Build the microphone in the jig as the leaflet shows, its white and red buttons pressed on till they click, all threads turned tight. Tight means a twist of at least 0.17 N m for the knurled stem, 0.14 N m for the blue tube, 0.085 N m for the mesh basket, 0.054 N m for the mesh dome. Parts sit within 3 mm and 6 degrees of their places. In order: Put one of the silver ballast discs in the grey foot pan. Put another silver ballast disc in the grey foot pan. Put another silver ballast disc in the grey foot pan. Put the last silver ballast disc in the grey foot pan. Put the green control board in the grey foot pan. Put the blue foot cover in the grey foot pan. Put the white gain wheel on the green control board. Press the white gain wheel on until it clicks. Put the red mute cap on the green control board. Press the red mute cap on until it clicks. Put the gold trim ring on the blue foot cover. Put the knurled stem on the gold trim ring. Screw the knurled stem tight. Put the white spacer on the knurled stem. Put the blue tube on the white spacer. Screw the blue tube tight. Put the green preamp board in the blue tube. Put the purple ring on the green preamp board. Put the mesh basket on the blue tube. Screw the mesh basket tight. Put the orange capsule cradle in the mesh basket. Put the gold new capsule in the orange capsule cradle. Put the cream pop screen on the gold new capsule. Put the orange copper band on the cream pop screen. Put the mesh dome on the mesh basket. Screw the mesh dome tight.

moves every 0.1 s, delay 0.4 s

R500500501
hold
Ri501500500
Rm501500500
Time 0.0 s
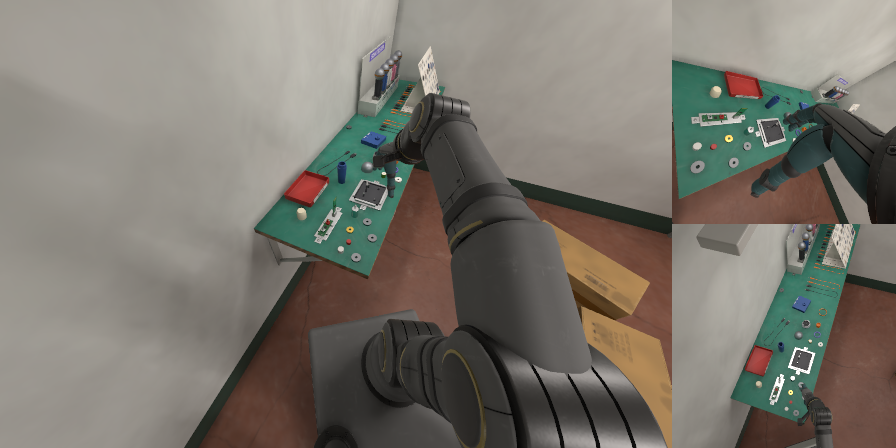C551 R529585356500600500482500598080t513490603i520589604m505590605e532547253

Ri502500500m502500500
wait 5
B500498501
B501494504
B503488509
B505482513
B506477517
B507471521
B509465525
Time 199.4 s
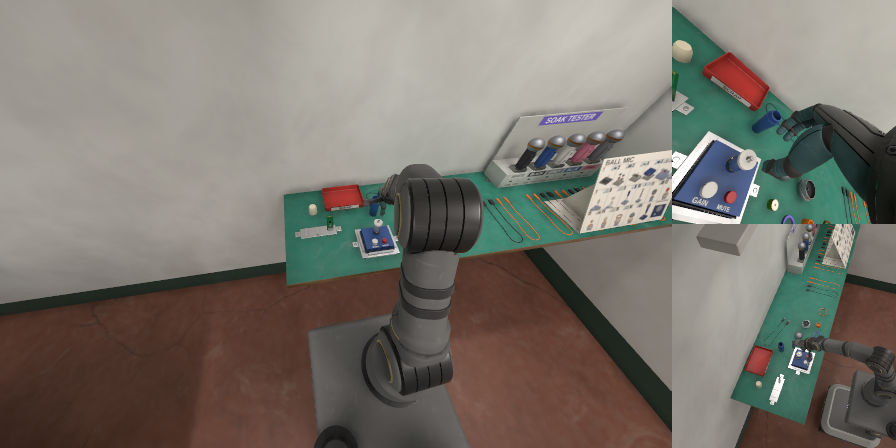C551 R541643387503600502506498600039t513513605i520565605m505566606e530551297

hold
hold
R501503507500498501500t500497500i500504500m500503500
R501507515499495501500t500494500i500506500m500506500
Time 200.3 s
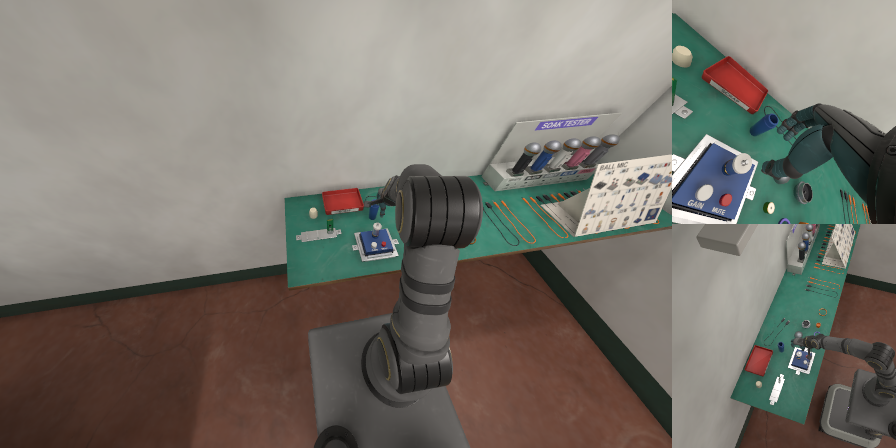C551 R541647390503600501502499600047t512510605i520569605m505569606e534554303

R503521545500484502500
R502516533500488501500
R502511522500492501500
R501506512501495500500
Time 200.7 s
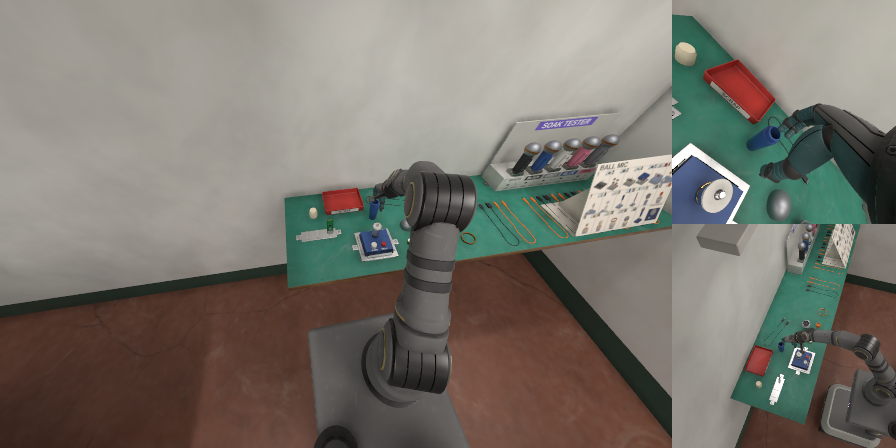C551 R542655407501600500481500598051t512507605i520571605m505571606e543568319

R501502505501498500500
hold
hold
hold
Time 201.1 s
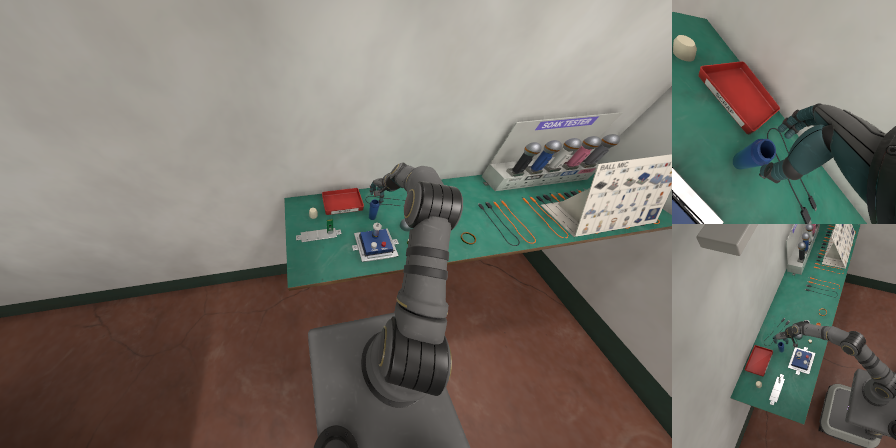C551 R542661419500600499467501594051t512507605i520571605m505571606e546579326

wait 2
R498508500
R497516499
R498524499
R499525499
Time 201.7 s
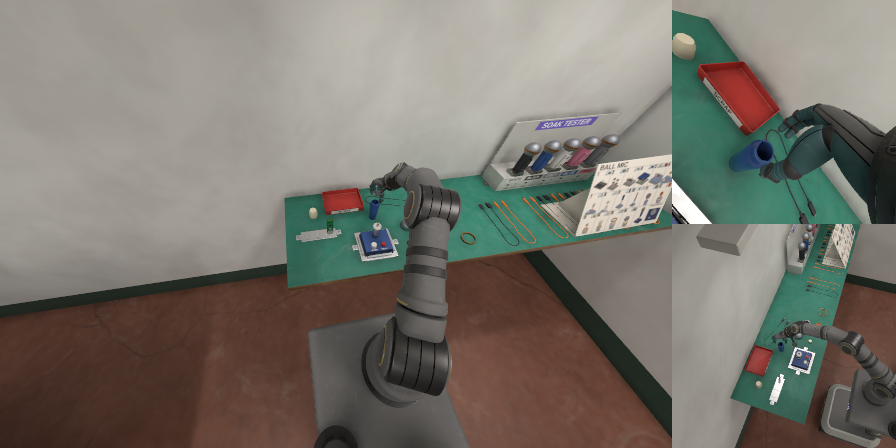C551 R542661420500600500466500594051t512507605i520571605m505571606e546580326

R500521500
R500515500
hold
R500503500
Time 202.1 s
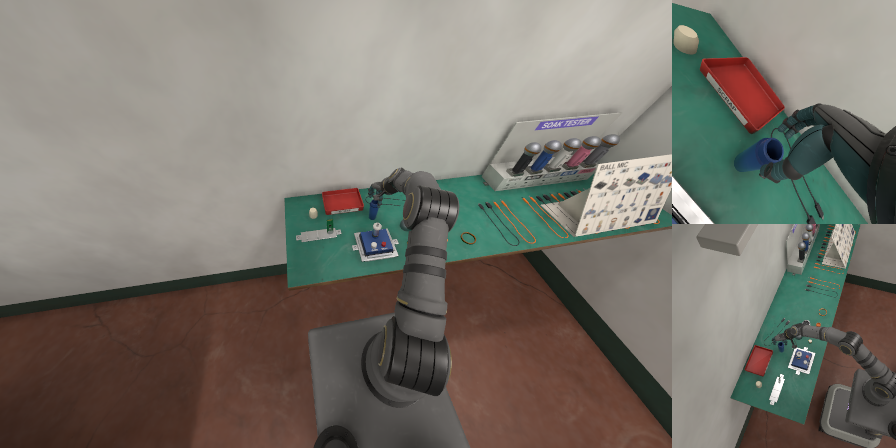C551 R542669419500600500466500594051t512507605i520571605m505571606e547583328

hold
hold
hold
Rt500504500i500495500m500495500
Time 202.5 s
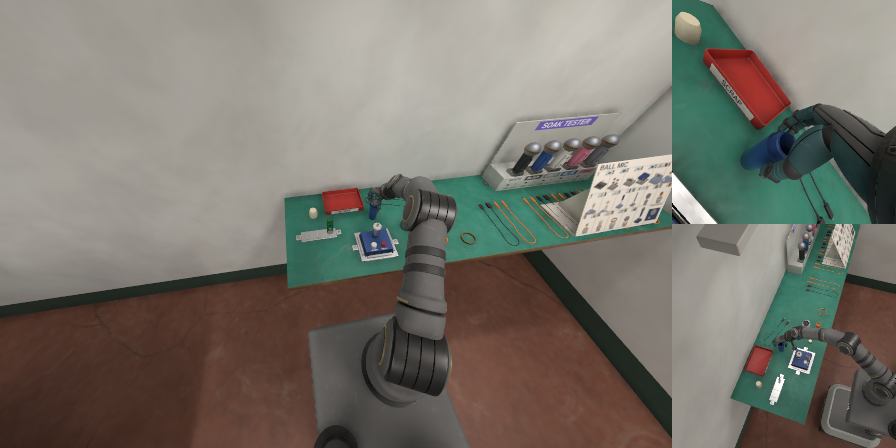C551 R542673419500600500466500594051t512507605i520571605m505571606e548586329

hold
Ri500495500m500495500
Rt500504500i500495500m500494500
Rt500504500i500495500m500494500
Rt500504500i500495500m500494500
Rt500500499i500495500m500494500
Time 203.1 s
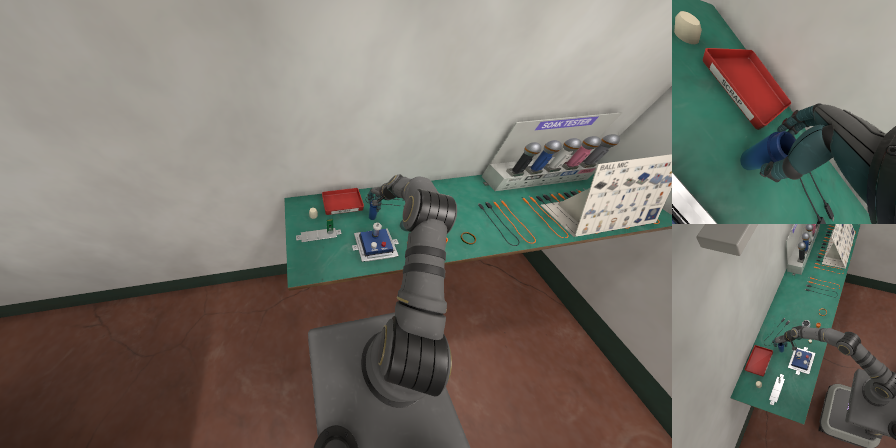C551 R542673419500600500466500594044t513510605i520567605m505567606e548586329

Rt500503499i499499500m500498499
Rt501508499i499498500m500498499
Rt501513498i499498499m500498498
R500496500t501511499i500497499m500496499
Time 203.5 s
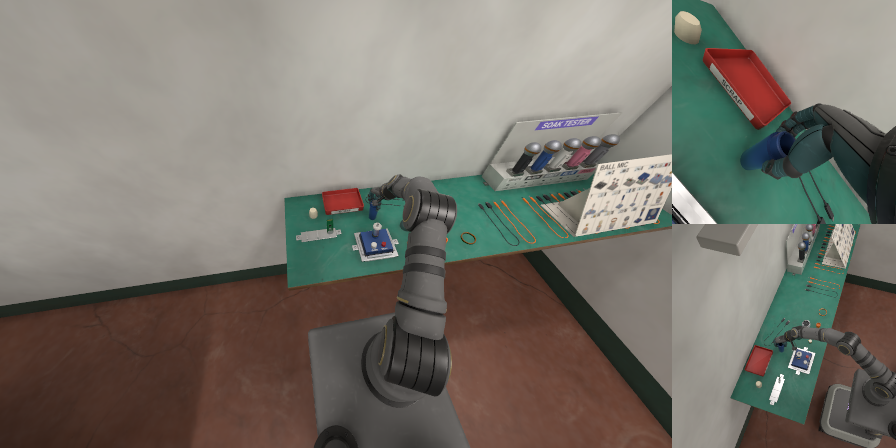C551 R542673419500600500466500594037t513512605i521562605m505562606e548586329

R500491500t500511499i500494499m500494499
R500486500t500510499m500494498
R500483500
R500485500m500494498
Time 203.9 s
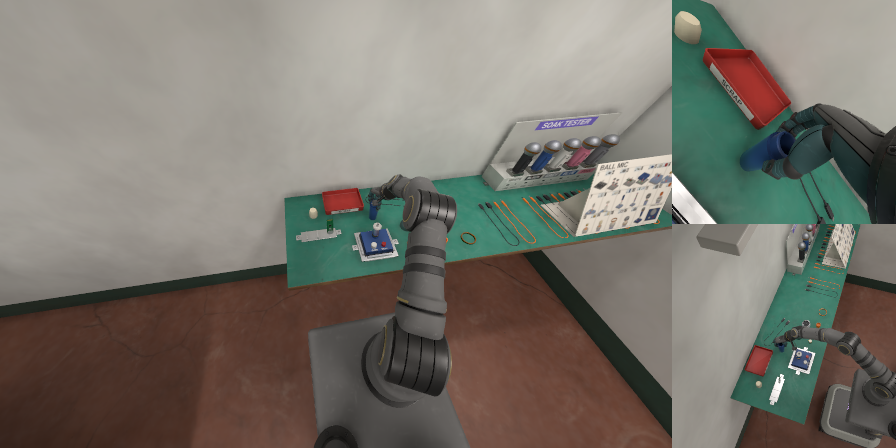C551 R542673419500600500466500594035t513514604i520562605m505562605e548585329

R500491500
R501496500
hold
hold
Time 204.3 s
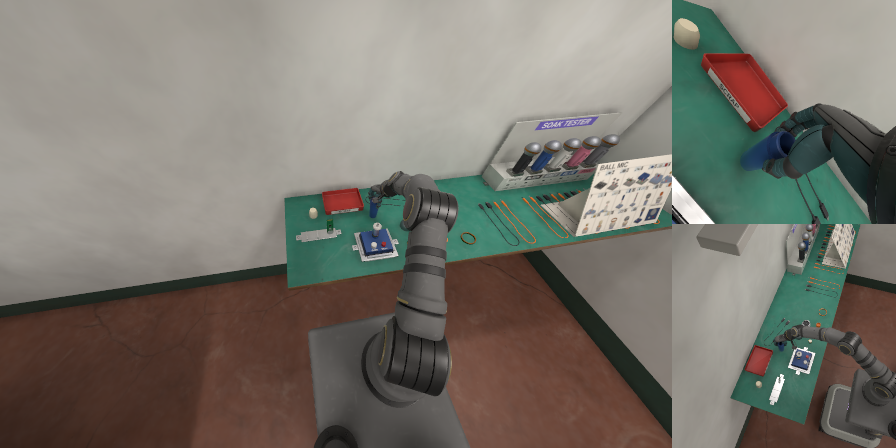C551 R541668419500600500466500594035t513514605i521561605m505561605e547582327

hold
R500493494500497500500
R499484486500495500500
R499471476500490501500
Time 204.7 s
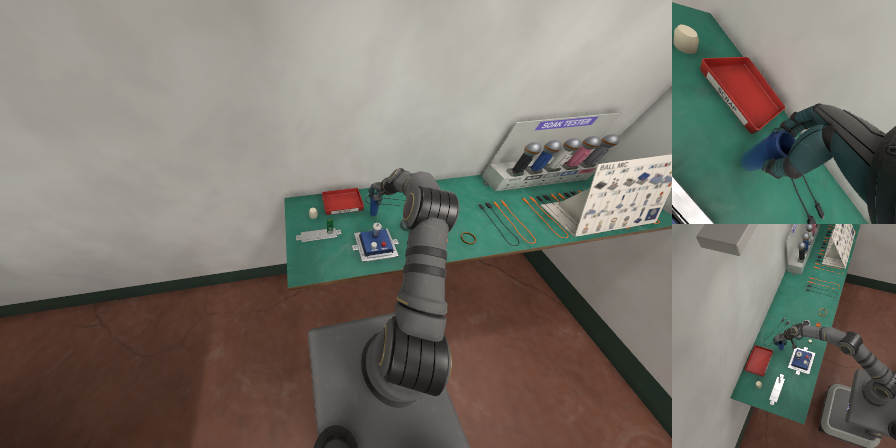C551 R542667419500600500466500594035t513514605i521561605m505561605e547582327

R499460467499487501500
R499452459499482501500
R498449454499479501500
R498455451499479502500
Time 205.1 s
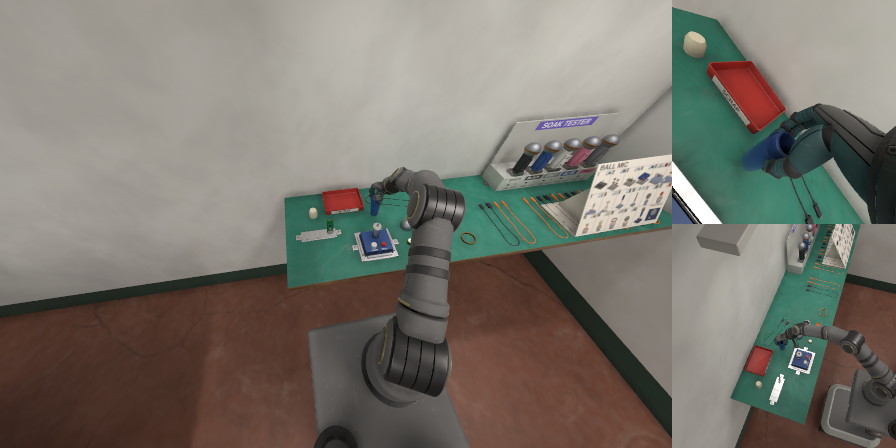C551 R541662415500600500461500592035t513514605i521561605m505561605e549577324

R498465452499481502500
R498478460499485501500
R499487471499489500500
R500494484498493500500
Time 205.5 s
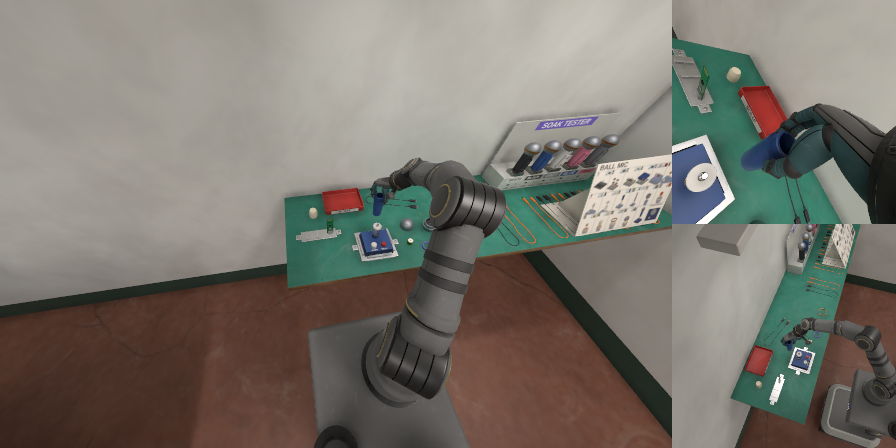C551 R541644399499600500440499580035t513514605i521561605m505561605e553563310

hold
R500500499499499501500
hold
hold
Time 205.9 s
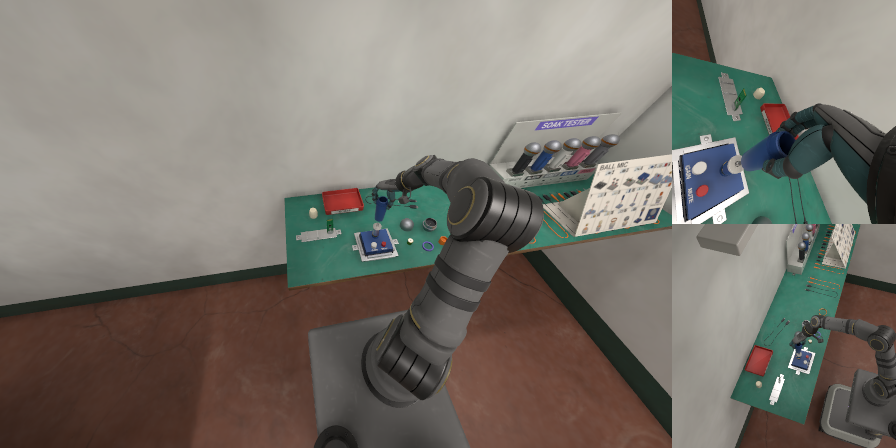C551 R540638387498600499428500570035t513514605i521561605m505561605e553557302

hold
hold
hold
R499506500
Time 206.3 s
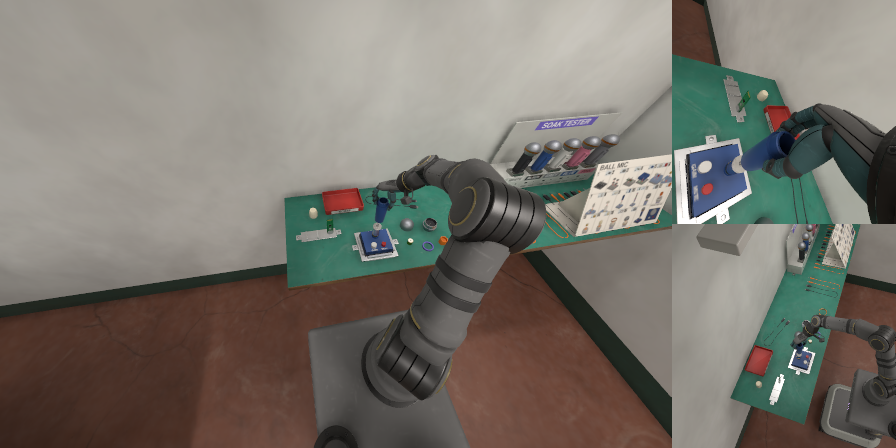C551 R540638387497600498428500569035t513514605i521561605m505561605e553557302

R499513500500501499500
R499516500
R500515500
R500511500
R500508500
R500507500
R500507500
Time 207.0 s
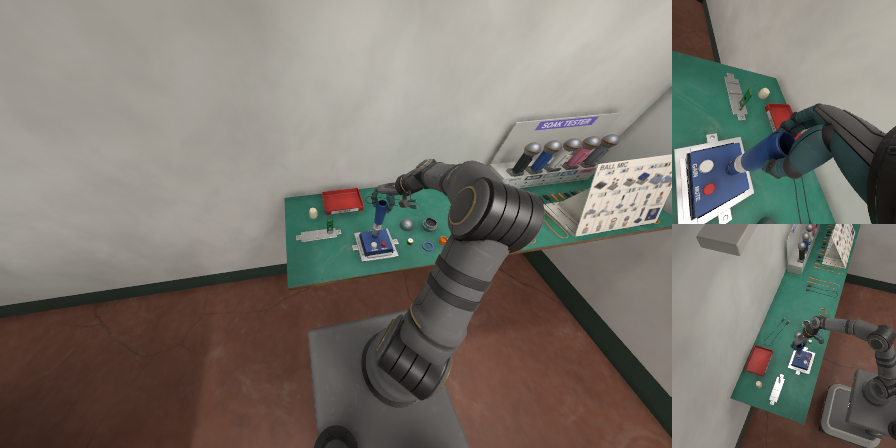C551 R540643387498600498428500570035t513514605i521561605m505561605e554558304

hold
hold
Ri499495499m500496500
hold
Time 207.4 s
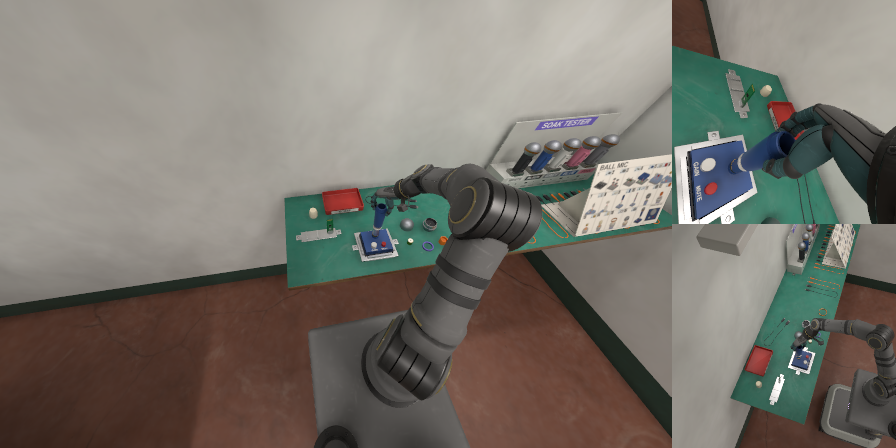C551 R540646387498600498428500570035t513514605i521561605m505561605e555559305

hold
R500502500500507500500
R501502500500516500500
R501501500500527500500
R500501500500536500500
R500502500500541500500
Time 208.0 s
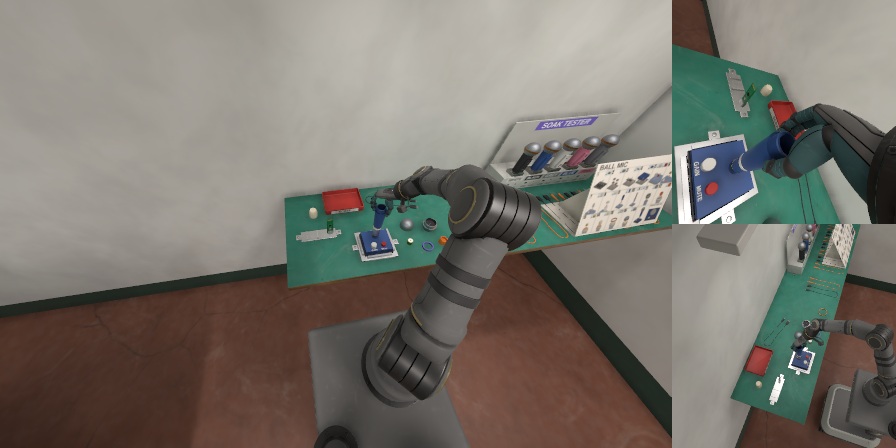C551 R540646387498600498429500570035t512513605i520561605m505561606e555559305

R501502500500543500500
R501502500500539500500
R501502500500535500500t503510499m500495499
R501502500500530500500
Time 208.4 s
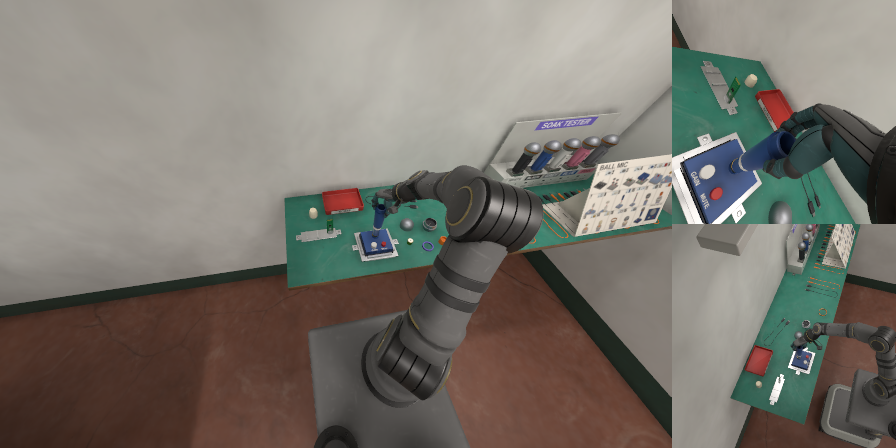C551 R540647387498600499458500591035t512514604i520561605m505561606e548554300

R501502500500527500500
R501502500500526500500
R500502500500526500500
R500502500500526499500
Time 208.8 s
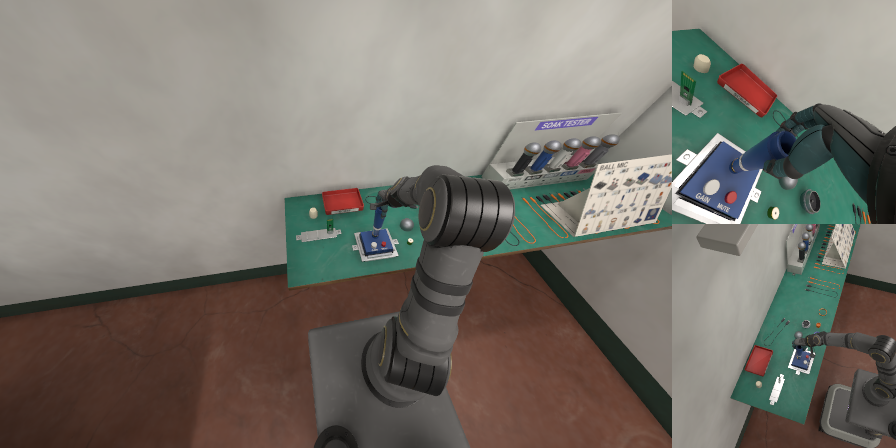C551 R540647387497600500505500600034t512514604i520561605m505561606e534552299

R501502500500527499500
R501502500500530499500
R501502500500534500500
R500501500500542500500
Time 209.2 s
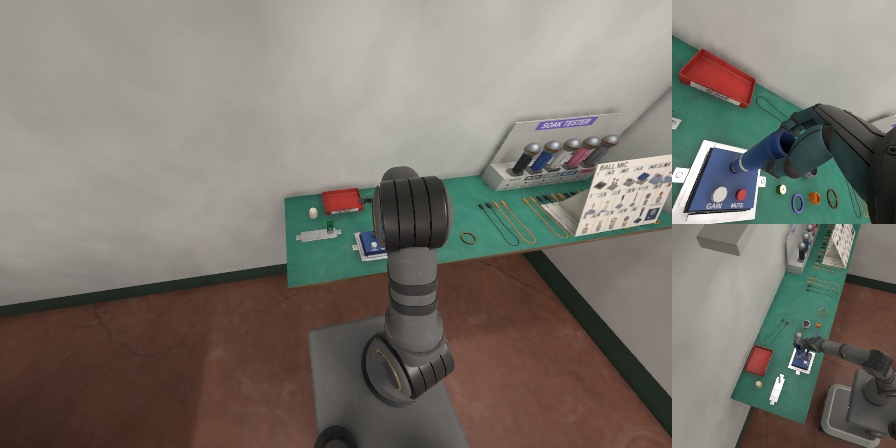C551 R541647387497600501537500593034t513514605i520561605m505561606e517554300

R500501500500549499500
R500501500500555499500
R500502499500559499500
R500502499500561500500e498550535
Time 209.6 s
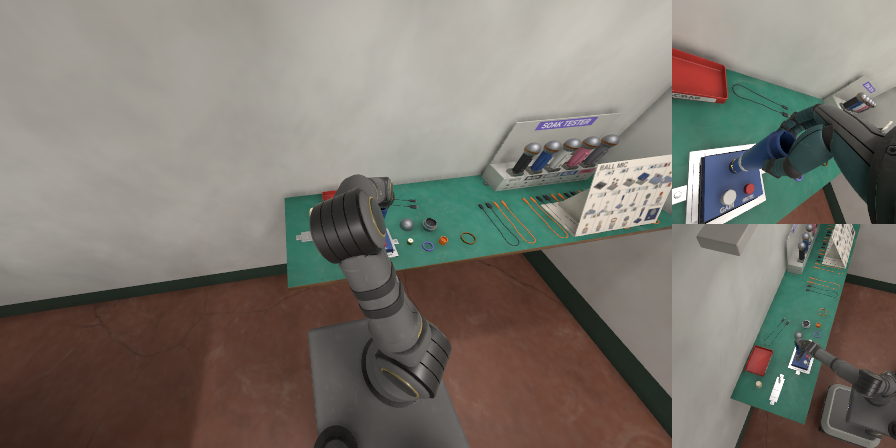C551 R541647387497600502570500572034t513514605i520561605m505561606e498565301

R500502499500560500500
R500502499500555500500
R500501499500548500500
R500501499499537500500
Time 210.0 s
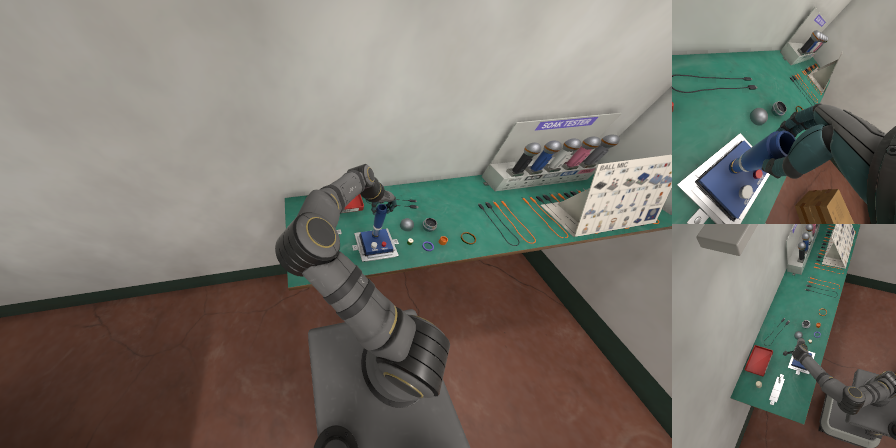C551 R541646387500600504600500510035t513514605i520561605m505561606e488585310

R501501500499527500500t500510498m500495498
R501501500499515500500
hold
hold
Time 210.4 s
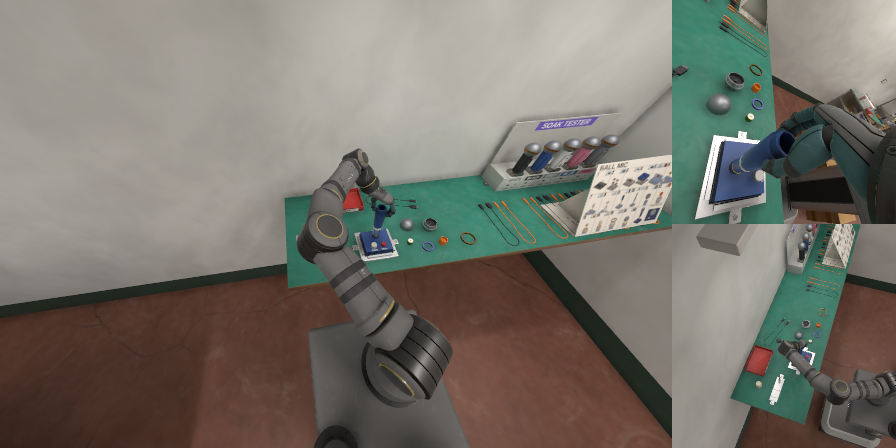C551 R541647386502600503584500446035t513514605i520561605m505561606e497594322

hold
Rt501505500i500498500m500498500
R500501500500499501500t500500501i500500501m500500501
R500500500499493502500t500499500i500501500m500501500
